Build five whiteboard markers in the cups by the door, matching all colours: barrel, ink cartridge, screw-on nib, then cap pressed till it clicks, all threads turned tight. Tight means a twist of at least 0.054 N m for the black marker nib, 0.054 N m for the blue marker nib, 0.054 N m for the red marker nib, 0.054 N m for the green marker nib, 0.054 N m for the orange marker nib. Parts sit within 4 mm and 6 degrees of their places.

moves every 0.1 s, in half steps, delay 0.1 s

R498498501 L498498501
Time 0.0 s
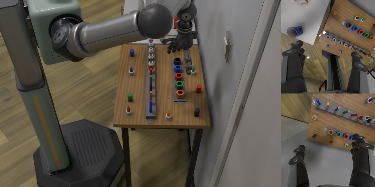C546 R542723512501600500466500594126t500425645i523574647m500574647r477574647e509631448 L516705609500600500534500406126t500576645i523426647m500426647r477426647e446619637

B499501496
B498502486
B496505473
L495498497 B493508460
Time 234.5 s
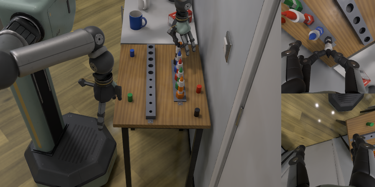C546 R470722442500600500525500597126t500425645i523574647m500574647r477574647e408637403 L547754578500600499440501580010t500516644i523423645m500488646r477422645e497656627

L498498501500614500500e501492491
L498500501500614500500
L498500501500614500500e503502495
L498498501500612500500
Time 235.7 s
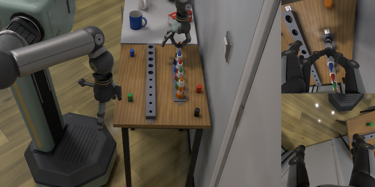C546 R470722442500600500525500597126t500425645i523574647m500574647r477574647e408637403 L547754578499600501589501455010t500516644i523423645m500487646r477422645e497652624

L498498501498612501500
L498498501498612501500e503500495
L498498501500614500500
L498500501500614500500e502506499
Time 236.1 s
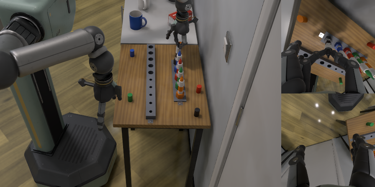C546 R470722442500600500525500597126t500425645i523574647m500574647r477574647e408637403 L547754578500600501524501403010t500516644i523423645m500487646r477422645e497651624

L497498499500614500500
L498500501498612501500e501506502
L498500501498612501500
L496500501498596501500
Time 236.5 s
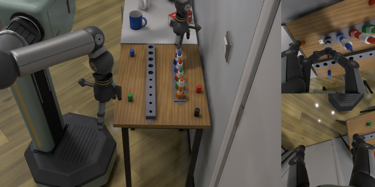C546 R470722442500600500525500597126t500425645i523574647m500574647r477574647e408637403 L547754578500600501443501418010t500516644i523423645m500487646r477422645e497651625

L498498501500554500500
L498498501
hold
hold
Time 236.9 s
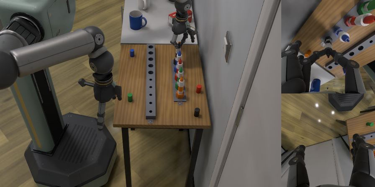C546 R470722442500600500525500597126t500425645i523574647m500574647r477574647e408637403 L547754578501600501425501434010t500516644i523423645m500487646r477422645e497650624

L498498501500502500500t500493497m500510496
L498498501500504500500t500499500m500502500
L498498501500504500500t500501500m500499500
L498498501498504501500
L498500501498504501500t500501500m500499500
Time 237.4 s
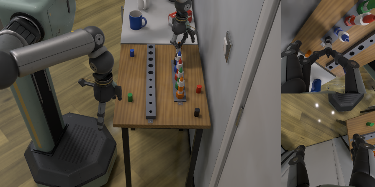C546 R470722442500600500525500597126t500425645i523574647m500574647r477574647e408637403 L547754578501600501424501435013t500517645i523423645m500486647r477422645e497650624

L498500501500496500500t500501500
L498498501500456500500t500504500m500496500
L498498501499414498500t500505499
L497500503502392499500t500503500i500497499m500496500r500497499
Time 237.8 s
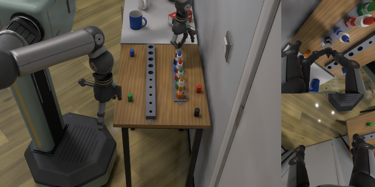C546 R470722442500600500525500597126t500425645i523574647m500574647r477574647e408637403 L547754578500600500439501420017t500519645i523423645m500484646r477422645e497652625

L496498501500390500500i500488494r500488494
L498498501500388500500i500483491r500486492
L498498501500390500500i500484490m500499500r500486492
L498500501500390500500i500488491r500487491e504516499
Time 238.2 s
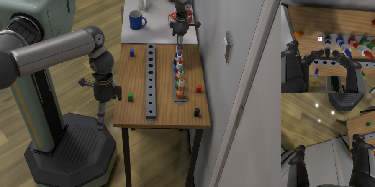C546 R470722442500600500525500597126t500425645i523574647m500574647r477574647e408637403 L547754578500600501518501402023t500521645i523410639m500481647r477411640e497657627

L498500501500392500500r500489492e503502495
L498498501500390500500
L498496501502390499500e501504497
L496498501502390499500r500497497e501496496
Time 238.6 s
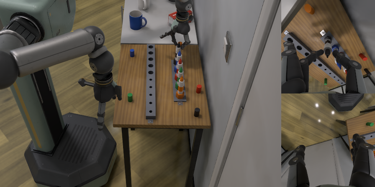C546 R470722442500600500525500597126t500425645i523574647m500574647r477574647e408637403 L547754578499600500584501446023t500521645i523406636m500480647r477400631e497658627

L498498501500388500500i500495496
L498498501499390498500e501500497
L496500501500390500500r500497497
L498498501500388500500i500496497e501502497
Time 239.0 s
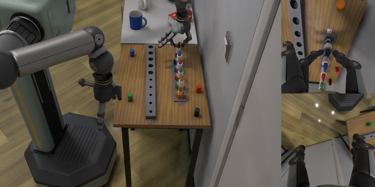C546 R470722442500600500525500597126t500425645i523574647m500574647r477574647e408637403 L547754578500600500596500526023t500521645i523403634m500480647r477400632e497658628

L498498501500390500500i500496497e502494493
L498498501502390499500i500496496
L498498501502390499500i500496497e501502497
L496500501500388500500i500496496e501500497
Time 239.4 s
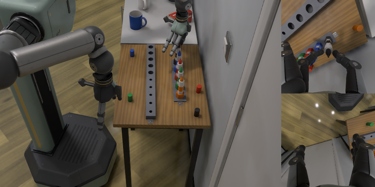C546 R470722442501600500525500597126t500425645i523574647m500574647r477574647e408637403 L547754578500600500545500589023t500521645i523401632m500480647r477400631e497658628

L496498501500388500500i500496496
L498498501500390500500i500498498e501500497
L499500503500388500500
L498498501502388499500e501496496
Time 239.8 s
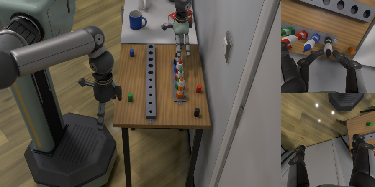C546 R470722442500600500525500597126t500425645i523574647m500574647r477574647e408637403 L547754578500600500465500594023t500521645i523397629m500480647r477400631e497659628

L496498501502388499500e502496493
L497496499499390498500e501502497
L498498501499390498500e501500497
L499500503500388500500
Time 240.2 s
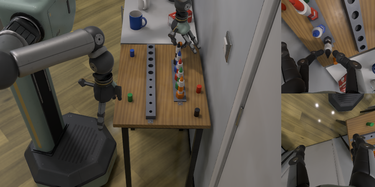C546 R470722442500600500525500597126t500425645i523574647m500574647r477574647e408637403 L546754578500600500407500536023t500521645i523397629m500480647r477400631e497658628

L498498501500398500500
L498500501500434500500e503510497
hold
hold
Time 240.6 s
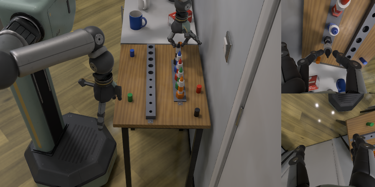C546 R470722442500600500525500597126t500425645i523574647m500574647r477574647e408636403 L546754578500600500403500477023t500521645i523397629m500480647r477400631e497660628

L496498501
Lt500498500m500502500r500498498
Lt500495500m500505500
L501498502500502500500
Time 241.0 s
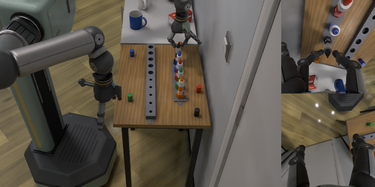C546 R470722442500600500525500597126t500425645i523574647m500574647r477574647e408636403 L546754578500600500403500477022t500521645i523397629m500481647r477400632e497660628

L500498500500504500500t500495500m500505500
L498498501500514500500t500497500m500502500r500497497
L496498501500552500500t500496499i500502501m500506498r500498498
L498498501500594500500t500493497i500506505m500513495r500501500e501486491
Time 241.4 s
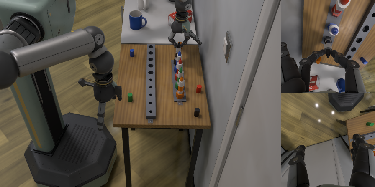C546 R470722442500600500525500597126t500425645i523574647m500574647r477574647e408636403 L547754579500600500401500487014t500516645i523397629m500485647r477401632e497659628

L498498501500614500500t500489495i500506505m500518492r500504503
L498498501500618500500i500506505r500505504e500476487
L496498501500618500500t500489496i500506505m500518492r500504503
L496498501500616500500i500507505r500503502
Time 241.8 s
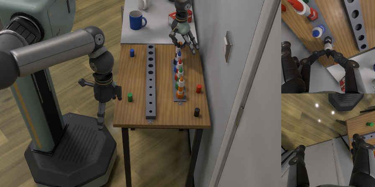C546 R470722442500600500525500597126t500425645i523574647m500574647r477574647e408637403 L547754578501600500432500573011t500515644i523404635m500486646r477408638e497654627

L496500501501618502500i500507504e501480485
L499500503500618500500i500507504r500501501
L499498503500618500500i500507504e501494491
L498498501500618500500i500507504e503508497
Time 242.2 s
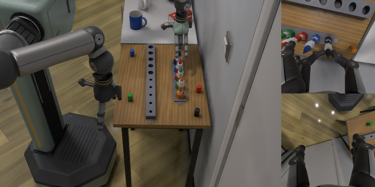C546 R470722442500600500525500597126t500425645i523574647m500574647r477574647e408636403 L547754578501600500503500600011t500515644i523412639m500486646r477412641e496651625

L498498501500618500500
L499498503500618500500i500506503e504502492
L498498501500618500500i500506503
L498498501500618500500e504502492
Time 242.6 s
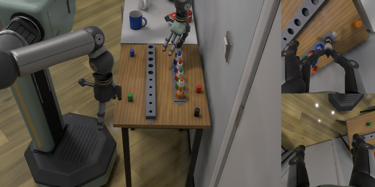C546 R470722442500600500525500597126t500425645i523574647m500574647r477574647e408637403 L546754579500600499586501552011t500515644i523419643m500486646r477411640e496651625

L498498501500618500500
L498500501500618500500e503502495
L498498501500620500500e503506497
L498498501500616500500e503512501
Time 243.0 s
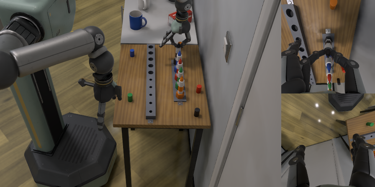C546 R470722442500600500525500597126t500425645i523574647m500574647r477574647e408637403 L546754579499600500594501466011t500515644i523422645m500486646r477411640e497651625

L498498501499618498500
L498498501498618501500e501502497
L498498501498618501500
L498500501500618500500e503502495
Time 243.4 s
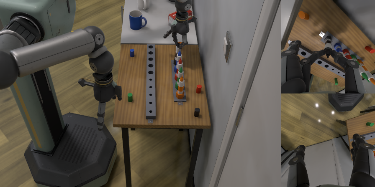C546 R470722442500600500525500597126t500425645i523574647m500574647r477574647e408637403 L547754579499600500533500406011t500515644i523422645m500486646r477411640e497651625

L498498501499618498500
L498498501498618501500
L498498501498618501500
L497498499500608500500
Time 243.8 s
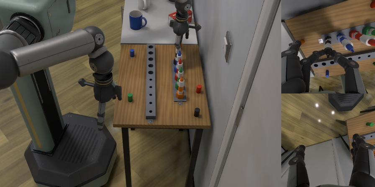C546 R470722442500600500525500597126t500425645i523574647m500574647r477574647e408637403 L547755579500600500447500415011t500515645i523422645m500486646r477411640e497649624

L498498501500568500500
L496498501
hold
hold
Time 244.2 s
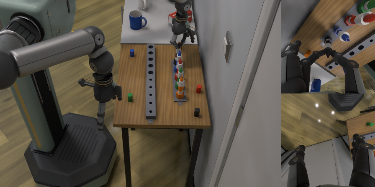C546 R470722442500600500525500597126t500425645i523574647m500574647r477574647e408637403 L547755579500600501424500435011t500515645i523422645m500486647r477411640e496647623

L498498501500502500500t500492497m500514494
L498498501500504500500t500497499m500505498
L498498501498504501500t500501500m500499500
L498498501498504501500
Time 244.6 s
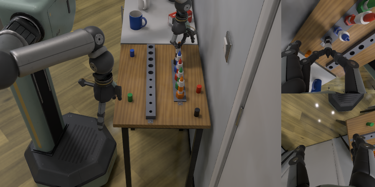C546 R470722442500600500525500597126t500425645i523574647m500574647r477574647e408637403 L547755578500600500423500436012t500515645i523422645m500485647r477411640e496647623

L498498501500504500500t500501500m500499500
L498498501500496500500t500501500m500499500
L498498501500456500500t500503500m500497500e504524507
L498498501500412500500t500505500m500496500
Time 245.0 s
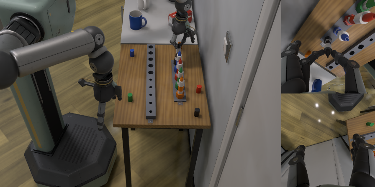C546 R470722442500600500525500597126t500425645i523574647m500574647r477574647e408637403 L546754578500600500431500427016t500517645i523422645m500483647r477411640e496649624

L499500503500394500500t500504500
L498498501502390499500t500503500i500488494m500498500r500493495
L498498501502390499500i500483491r500490492
L498498501500390500500t500501500i500482489e503516503
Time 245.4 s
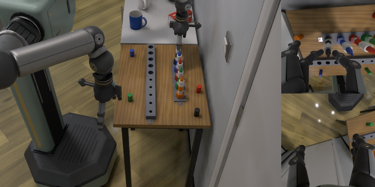C546 R470722442501600500525500597126t500425645i523574647m500574647r477574647e408637403 L546754578499600500506500400023t500521645i523413641m500480647r477406637e497655626

L499498503500390500500i500488491r500493494
L498500501502390499500r500493494
L498500501502390499500
L498498501499390498500i500495496r500494495e501510502
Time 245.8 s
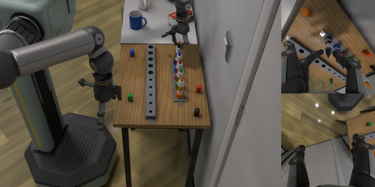C546 R470722442500600500525500597126t500425645i523574647m500574647r477574647e408636403 L547755579499600500578501437023t500521645i523406636m500480647r477402633e497658627

L498498501499390498500
L496498501500390500500r500496496e502494493
L498498501500390500500i500496497r500498498
L497498499500390500500i500496497e503502495
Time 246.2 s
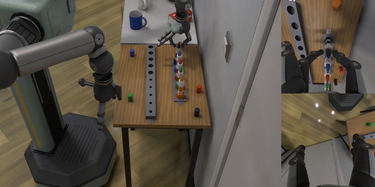C546 R470722442501600500525500597126t500425645i523574647m500574647r477574647e408637403 L547754579500600500599500514023t500521645i523402633m500480647r477399631e497658628

L498500501500388500500i500496496r500497497e503502495
L498498501500390500500i500496497
L498498501500390500500i500496497e503500495
L497500503500390500500e502494493
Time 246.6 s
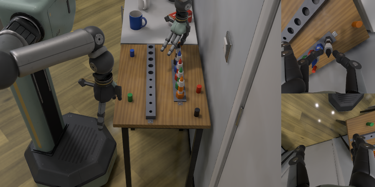C546 R470722442500600500525500597126t500425645i523574647m500574647r477574647e408637403 L546755579500600500556500583023t500521645i523399630m500480647r477400631e497659628

L498496501500388500500i500499499e502496493
L498498501500388500500i500499499e503502495
L498498501500390500500
L498498501500390500500e503500495
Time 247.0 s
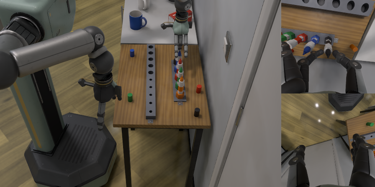C546 R470722442501600500525500597126t500425645i523574647m500574647r477574647e408637403 L547754578500600500486500599023t500521645i523399630m500480647r477400631e497658628

L499500503502392499500
L498498501502390499500e502496493
L496500501500390500500e502496493
L497496499499390498500
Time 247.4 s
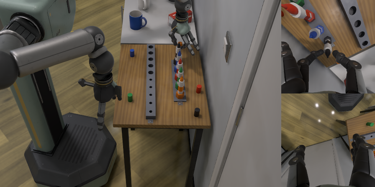C546 R470722442500600500525500597126t500425645i523574647m500574647r477574647e408637403 L546755579500600500412500548023t500521645i523398630m500480647r477400631e497658628

L498496501499390498500e503508497
L499500503500398500500e503500495
L498498501500434500500
hold
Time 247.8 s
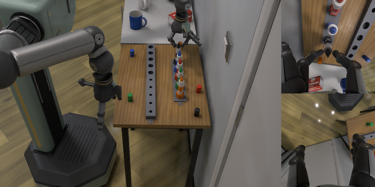C546 R470722442500600500525500597126t500425645i523574647m500574647r477574647e408636403 L547754579500600500402500481023t500521645i523398630m500480647r477400631e497659628

hold
L498498501500500500500
hold
Lt500498500i500499499m500502500r500498498
L498500501500502500500t500495500m500506500
L498500501500504500500
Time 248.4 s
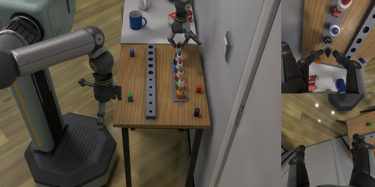C546 R470722442500600500525500597126t500425645i523574647m500574647r477574647e408636403 L547754579500600500402500480021t500520645i523399631m500482647r477400631e497659628

L498498501500504500500t500495500m500506500
L498498501500512500500t500497500m500502500
L498498501500552500500t500496499i500499499m500507498r500498498
L498498501500594500500t500492497i500502501m500513494r500501500e499482492
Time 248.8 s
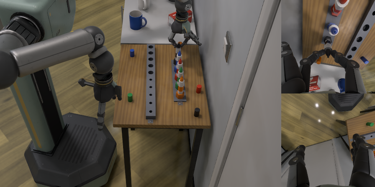C546 R470722442500600500525500597126t500425645i523574647m500574647r477574647e408636403 L547754579500600501400500499013t500516645i523399631m500485647r477400632e497658628

L498498501498612501500t500489495i500505504m500519491r500504503
L498498501498618501500i500507506m500518492r500506505e499476490
L498498501500616500500t500488496i500506504m500519492r500505504
L496498501500618500500t500489496i500504503r500503502
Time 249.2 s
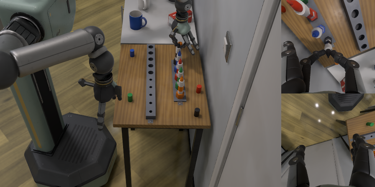C546 R470722442501600500525500597126t500425645i523574647m500574647r477574647e408637403 L547755578500600500434500575011t500515644i523407638m500486647r477408638e497653626

L496498501500616500500i500503502r500503502
L497498503500616500500i500505503e502496493
L499498503500618500500i500503502r500502502e503502495
L499498503500618500500i500503502
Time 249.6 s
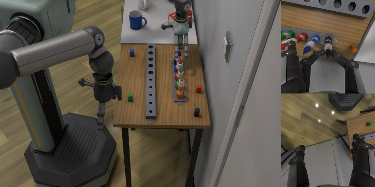C546 R470722442500600500525500597126t500425645i523574647m500574647r477574647e408637403 L547755578500600500516500599011t500515645i523412641m500486647r477411640e497652626

L498498501500618500500i500503502e503502495
L498498501500620500500i500502501r500500499
L499500503500616500500e504506494
L498498501500616500500
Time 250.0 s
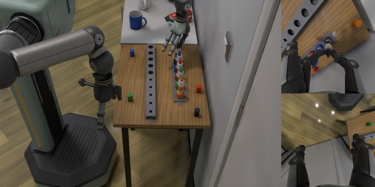C546 R470722442501600500525500597126t500425645i523574647m500574647r477574647e408636403 L547755578500600500587501550011t500515645i523415642m500486647r477415642e497652625

L498500501500616500500i500501500r500497498e503504495
L498498501499618498500i500502501
L498498501500616500500e503508497
L498498501500618500500i500504502m500519491
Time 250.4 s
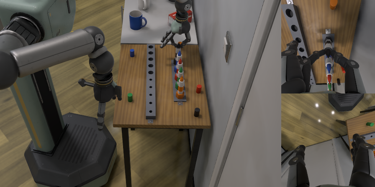C546 R470722442500600500525500597126t500425645i523574647m500574647r477574647e408637403 L547755578499600500594501465011t500515645i523416643m500486647r477415643e497652625

L498500501500618500500e503502495
L498498501497620499500
L498498501498618501500e502506499
L498498501500618500500i500502501
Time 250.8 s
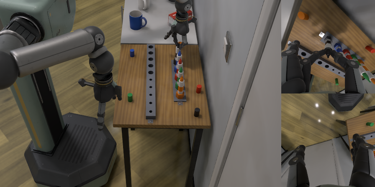C546 R470722442500600500525500597126t500425645i523574647m500574647r477574647e408637403 L547755579499600500532500405011t500515645i523419644m500486647r477415643e497652625

L498498501500616500500e501502497
L497498499498618501500
L498498501498618501500
L498498501498612501500
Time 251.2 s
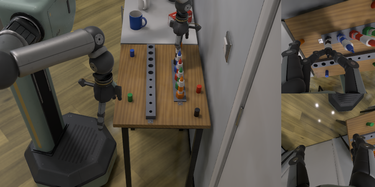C546 R470722442500600500525500597126t500425645i523574647m500574647r477574647e408637403 L547755579500600501447500415011t500515645i523421645m500486647r477415642e497650624

L496498499500568500500
L498498501500524500500
L498498501
hold
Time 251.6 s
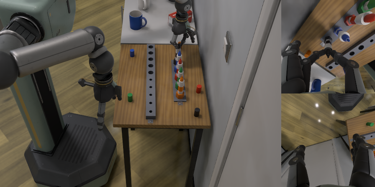C546 R470722442500600500525500597126t500425645i523574647m500574647r477574647e408637403 L547755578500600501424500435011t500515645i523421645m500486647r477415642e497648623

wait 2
L496498501500502500500t500495498m500510496r500498499
Lt500500499m500501500r500499500
L498498501498504501500t500501500m500499500
L498498501498504501500t500501500
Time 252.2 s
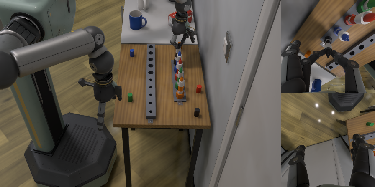C546 R470722442500600500525500597126t500425645i523574647m500574647r477574647e408637403 L546755578500600501423500436013t500516645i523421645m500486647r477414642e497648623

L499498503500504500500t500501500m500499500r500501500
L498498501500496500500t500501500i500498499m500499500r500500501
L498498501500458500500t500505500i500496498m500494499r500498499
L498498501500416500500t500505500i500487492m500495499r500490493
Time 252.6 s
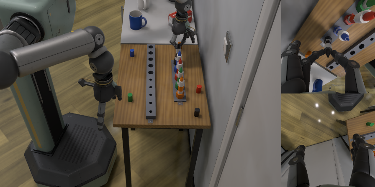C546 R470722442500600500525500597126t500425645i523574647m500574647r477574647e408637403 L547755578500600500426500433016t500517645i523420645m500484647r477414642e497649623

L498500501499396498500t500504500i500483489m500496499r500492494
L498500501502394499500i500484489m500499500r500488491
L499498503500394500500i500488491r500489491
L498498501500394500500i500493494r500491493
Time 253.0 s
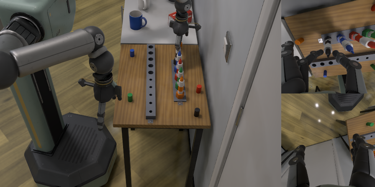C546 R470722442500600500525500597126t500425645i523574647m500574647r477574647e408637403 L547755579500600500482500402024t500521645i523405635m500480646r477409639e497653625

L498498501500394500500r500496497e503514501
L498498501500394500500i500497498r500496497
L498498501502392499500r500496497
L498500501502394499500r500496496
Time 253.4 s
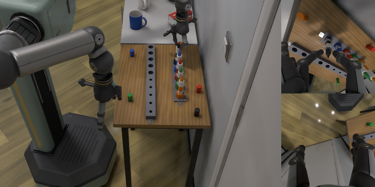C546 R470722442500600500525500597126t500425645i523574647m500574647r477574647e408637403 L547755579499600500567500425024t500522645i523398629m500480647r477401633e497658627

L498498501500394500500e503502495
L498498501500392500500
L497498499500392500500e503500495
L498500501500392500500r500499499e503500495
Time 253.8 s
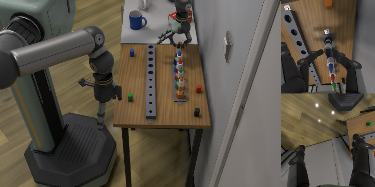C546 R470722442500600500525500597126t500425645i523574647m500574647r477574647e408637403 L547755578499600500600500496024t500522645i523397629m500480647r477398630e497659628

L498498501502394499500
L496498501502394499500e501502497
L498498501500394500500e501496496
L500498500499394498500
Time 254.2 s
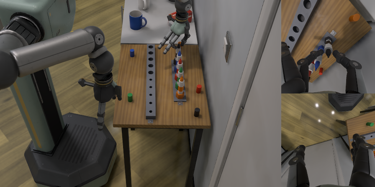C546 R470722442500600500525500597126t500425645i523574647m500574647r477574647e408637403 L547755579500600500573500569024t500522645i523397629m500480647r477398629e497659628

L498500501500392500500e503500495
L496498501500400500500
L498496501500438500500
L496500501500478500500
